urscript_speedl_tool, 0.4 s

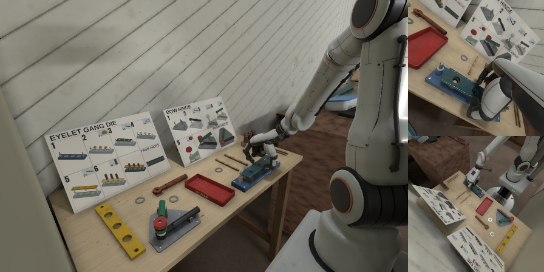R 236 496 804, 0 100 0, -69 -1 73, 27, tips 23 34 155, 24 99 156, 9 64 89, -14 61 79, -31 59 72. Base. Camera 546, -1 39 92, 100 2 0

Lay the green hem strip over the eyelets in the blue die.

speedl(in_tool([-0.001, 0.000, 0.005, 0.01, 0.01, 0.01]), a=5)
rq_move(233)
set_thumb([0.000, 0.000, 0.000])
set_index([0.000, 0.000, 0.000])
set_middle([0.000, 0.000, 0.000])
set_ring([0.000, 0.000, 0.000])
set_little([0.000, 0.000, 0.000])
set_base([0.000, 0.000, 0.000])
